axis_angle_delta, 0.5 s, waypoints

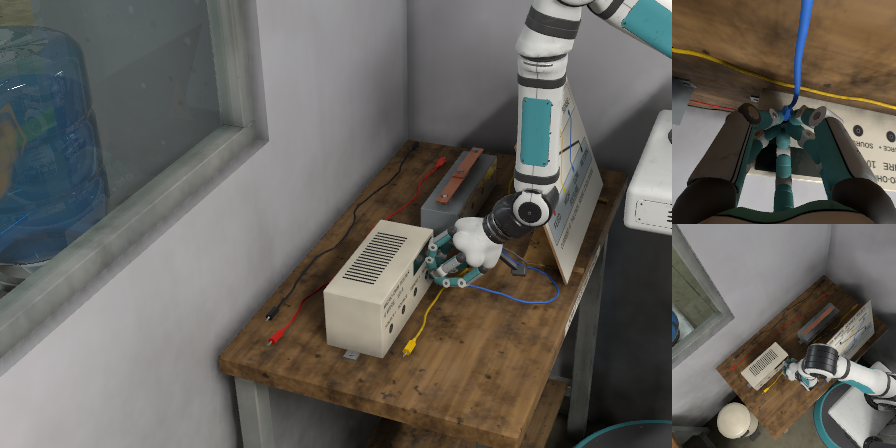R 494 179 58, 70 1 -72, 47 75 46, 8, tips 0 -14 145, 17 1 147, 5 8 144, -8 10 145, -11 -4 145. Base. Camera -12 1611 1069, 38 -77 -51, -91 -42 -5

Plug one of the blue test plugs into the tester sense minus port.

position: 0.2 0.1 0.4; gripper: 3.2; thumb: 0.0 -0.9 0.1; index: 0.6 -1.0 0.0; middle: 0.8 1.1 0.3; ring: -0.8 1.2 0.3; little: -1.1 -0.3 0.2
base: 0.0 0.0 0.0
